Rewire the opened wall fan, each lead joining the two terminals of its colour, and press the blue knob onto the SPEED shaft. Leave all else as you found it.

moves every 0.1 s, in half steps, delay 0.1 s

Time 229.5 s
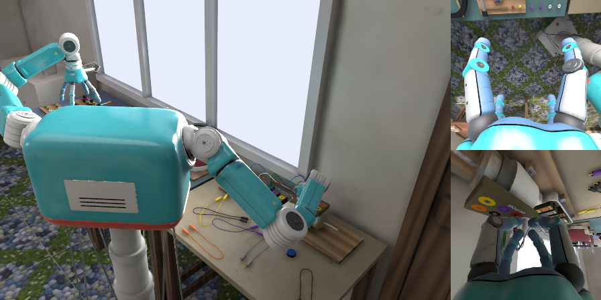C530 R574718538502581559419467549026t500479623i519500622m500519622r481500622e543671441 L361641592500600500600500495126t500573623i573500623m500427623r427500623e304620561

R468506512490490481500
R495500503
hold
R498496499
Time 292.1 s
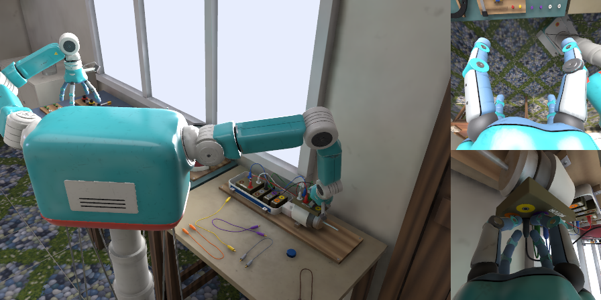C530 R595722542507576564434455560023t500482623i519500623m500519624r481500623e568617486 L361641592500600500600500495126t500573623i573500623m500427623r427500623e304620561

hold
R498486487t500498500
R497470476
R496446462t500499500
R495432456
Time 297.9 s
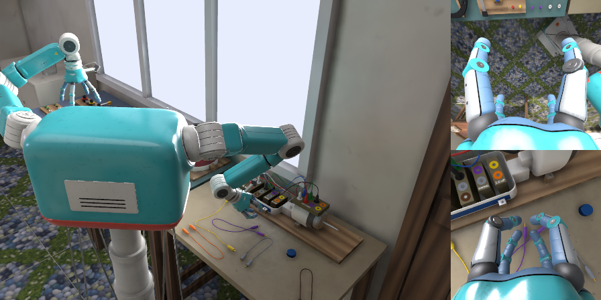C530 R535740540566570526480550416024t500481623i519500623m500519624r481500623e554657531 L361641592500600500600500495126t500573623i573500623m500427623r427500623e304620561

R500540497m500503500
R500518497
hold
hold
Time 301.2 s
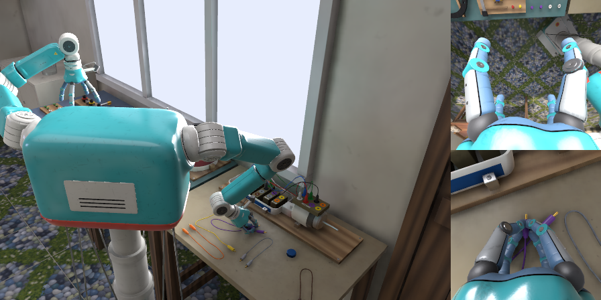C530 R534755541566570527480551416009t500493625i506500627m500516621r484500621e549666531 L361641592501600500600499495126t500573623i573500623m500427623r427500623e304620561

Ri498500497m500503502r496500502
Rt500509494i483500494m500494498r505500498
Rt500509494i482500495
Rr506500498
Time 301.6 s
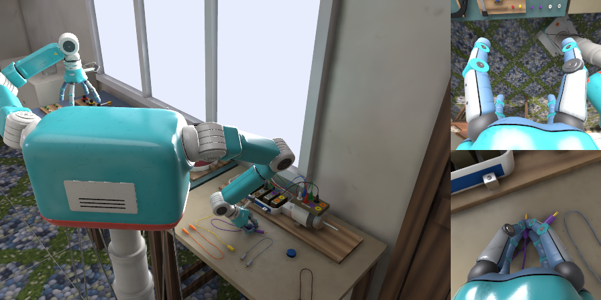C530 R534755541566570527480551416007t500494625i506500627m500514621r484500621e549666531 L361641592501600500600500495126t500573623i573500623m500427623r427500623e304620561

Ri483500493r505500499
hold
hold
hold
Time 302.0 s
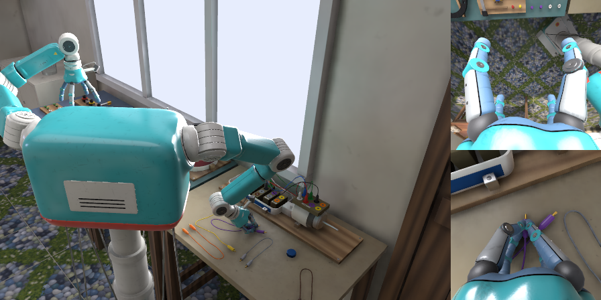C530 R534755541566570527481551416006t500494624i506500628m500514621r484500622e549666531 L361641592501600500600499495126t500573623i573500623m500427623r427500623e304620561

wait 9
Rt500508496i486500494
Rt500501497i495500496m500498500r503500499
Rt500493499i508500499m500501502r501500501
Rt500491499i513500498m500502502r500500501
Ri511500495
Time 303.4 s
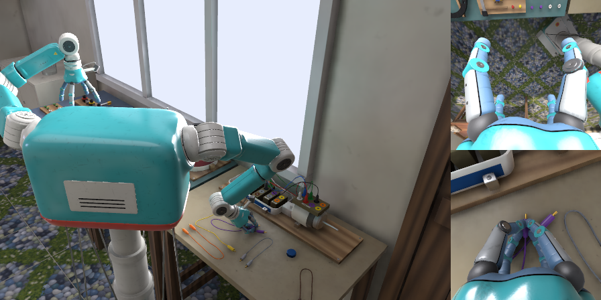C530 R534755541566570527480551416012t500489623i510500626m500514622r485500622e549666531 L361641592501600500600500495126t500573623i573500623m500427623r427500623e304620561

Ri508500495r499500502
Rt500498500i503500498m500502502
Ri501500500m500503502
Ri499500501r498500502
R506504500
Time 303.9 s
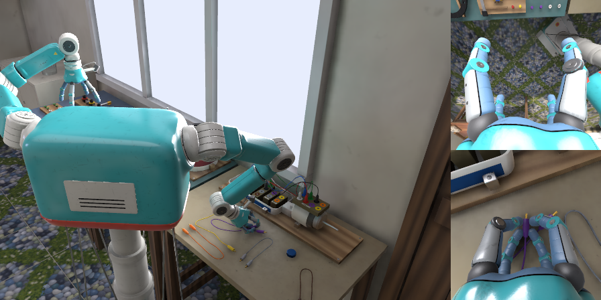C530 R534755541566570527480551416016t500484623i517500623m500514623r485500623e549666531 L361641592501600500600499495126t500573623i573500623m500427623r427500623e304620561

R507504501t500505500i496500500m500502501r498500501
Ri495500500r499500500
Rt500505500i495500500m500501500
Rt500505500i495500500
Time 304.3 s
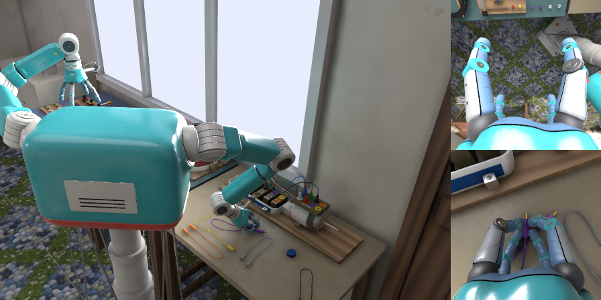C530 R534755541565571527480550416012t500489623i512500623m500515622r485500622e550665531 L361641592501600500600500495126t500573623i573500623m500427623r427500623e304620561

Rt500505500i495500500r499500501
Rt500505500i495500500m500502501r498500501
Rt500506500i495500500
Rt500506499i494500499
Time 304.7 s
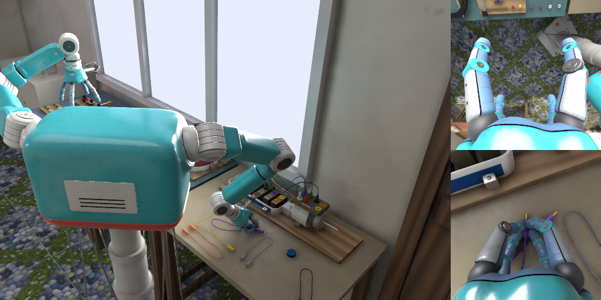C530 R534755541565571527480550416007t500494624i509500624m500515622r485500622e550665531 L361641592501600500600500495126t500573623i573500623m500427623r427500623e304620561

Rt500503499i492500501
Rt500501499i491500501
Rt500504498i491500499m500501501r500500501
Rt500511495i486500490m500492497r508500497
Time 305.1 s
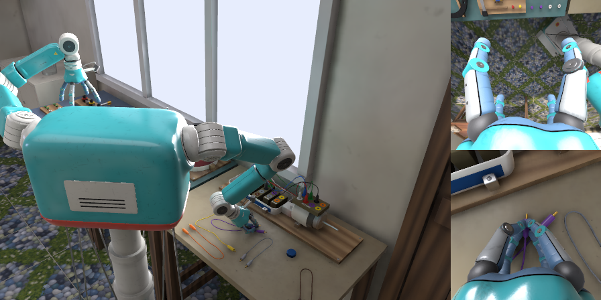C530 R534755541566570527480551416008t500493625i507500628m500515622r484500623e550665531 L361641592501600500600499495126t500573623i573500623m500427623r427500623e304620561

Rt500511495i488500490m500493497r508500497
Ri488500490
R503504500t500510495i486500491m500493497r508500497
Rt500511494i485500491m500491496r509500496
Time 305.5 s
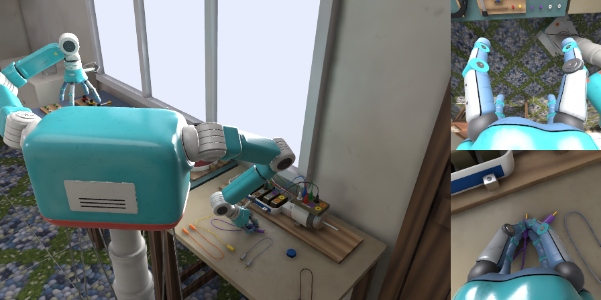C530 R535755541566570527480551416005t500495624i507500625m500514622r486500622e550665531 L361641592500600500600500495126t500573623i573500623m500427623r427500623e304620561

Ri483500490m500490495r510500495
Rt500512493i482500489m500489495r512500494
Rt500513492i481500488m500488494r513500493
Rt500514492i480500487m500487494r514500493
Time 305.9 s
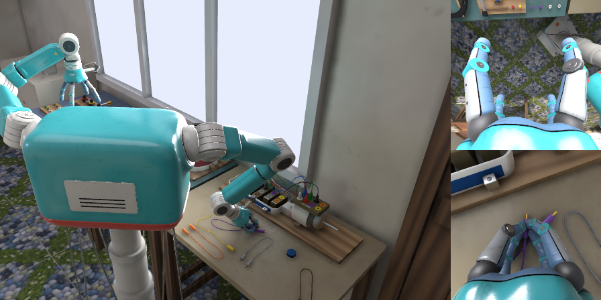C530 R535755541566570527480551416004t500496624i507500625m500514622r486500622e550665531 L361641592500600500600500495126t500573623i573500623m500427623r427500623e304620561

Rt500515491i478500486m500485492r515500492
Ri477500485m500484492r516500492
Rt500516490i476500484m500483491r517500491
Rt500517489i475500483m500482490r518500490
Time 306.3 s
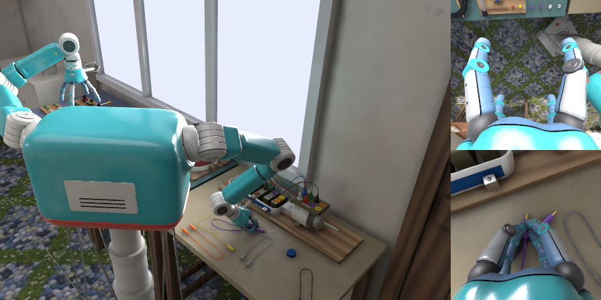C530 R535755541566570527480551416003t500496624i507500625m500513622r487500622e550665531 L361641592500600500600500495126t500573623i573500623m500427623r427500623e304620561

Rt500518488i474500481m500481489r519500489
Ri473500480m500480488r520500488
Rt500519487i472500479m500479487r521500487
Ri471500477m500478486r522500486
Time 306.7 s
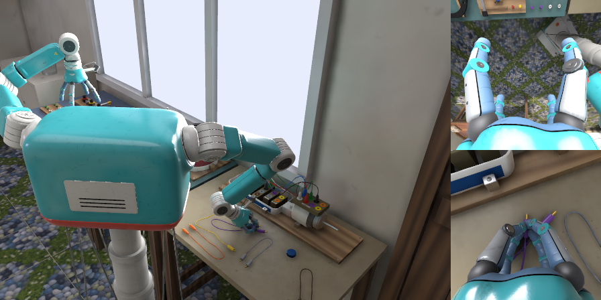C530 R535755541566570527480551416003t500497624i507500625m500513622r487500622e550665531 L361641592500600500600500495126t500573623i573500623m500427623r427500623e304620561

R501502498t500520486i470500476m500477485r522500485
R501490498t500521485i469500475m500476484r523500484
R501472498t500522484i468500474m500475483r524500483
R500448506513512506500i467500473m500473482r525500482
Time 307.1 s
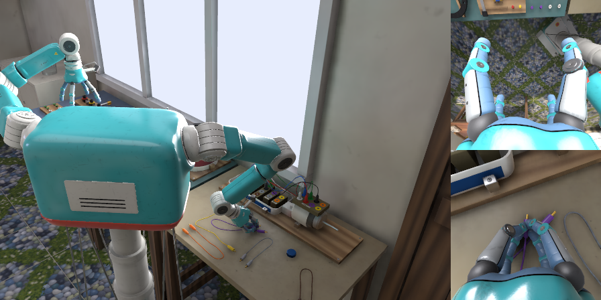C530 R535753541566571527480550416002t500498623i507500625m500514622r488500621e551664531 L361641592500600500600500495126t500573623i573500623m500427623r427500623e304620561

R496430510531526516500t500521483i466500471m500472480r526500481e530456486
R495430515541536523500t500522483i465500470m500471479r527500480
R494438522546542526500t500522482i465500468m500470478r528500479
R493446526549546529500t500522482i464500467m500469477r529500478
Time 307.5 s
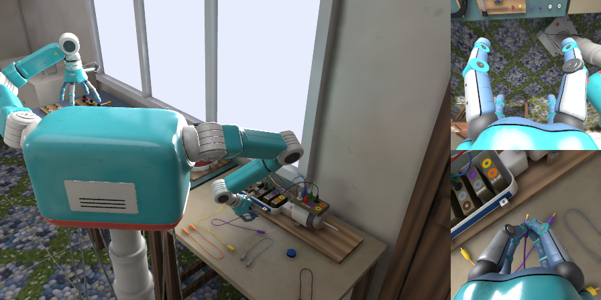C530 R534739545562572531454565440001t500499622i506500625m500514622r488500621e557655527 L361641592500600500600500495126t500573623i573500623m500427623r427500623e304620561

R493452526549546529500t500523481i463500466m500469476r529500477
R498460527548546531500
R504464532546546532500
R512470535545546534500
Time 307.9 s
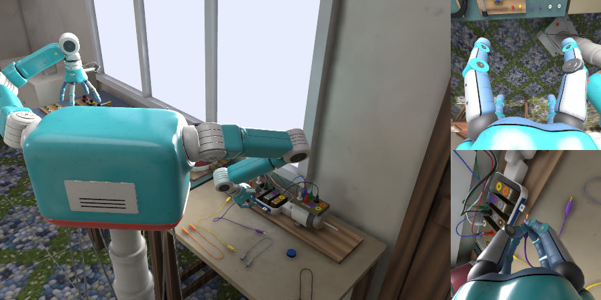C530 R533731551557574537425565485001t500500622i506500625m500514622r488500621e561650520 L361641592500600500600500495126t500573623i573500623m500427623r427500623e304620562

R518476534545546534500
R524482534544546535500
R528486535542546537500
R532490533541546538500
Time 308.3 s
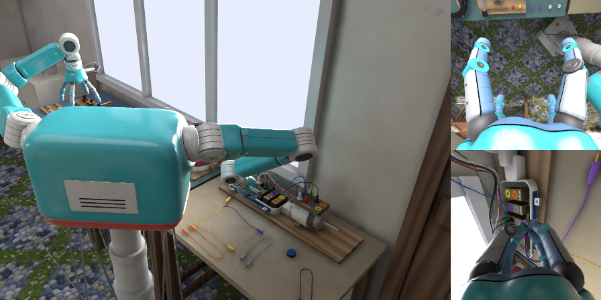C530 R538727559551575542414541531001t500500622i506500625m500514622r488500621e565645513 L361641592500600500600500495126t500573623i573500623m500427623r427500623e304620562

R533494532541546538500e511476475
R536498531540546540500
R538500533538546541500
R541502535536548541500
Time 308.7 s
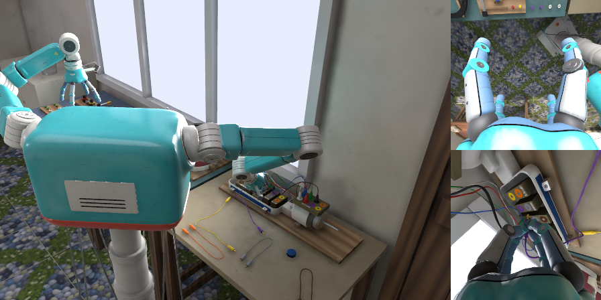C530 R545727567544575548425502566001t500500622i506500625m500514622r488500621e567641508 L361641592500600500600500495126t500573623i573500623m500427623r427500623e304620561

R544504538536546541500
R541516541531542537500
R540528542525534532500
R530530539516522522500
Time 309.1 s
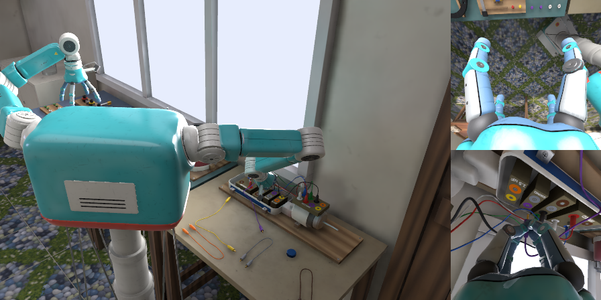C530 R554731576539575553452468582001t500500622i506500625m500514622r488500621e568642506 L361641592500600500600500495126t500573623i573500623m500427623r427500623e304620561

R520524528
R511512515
hold
hold
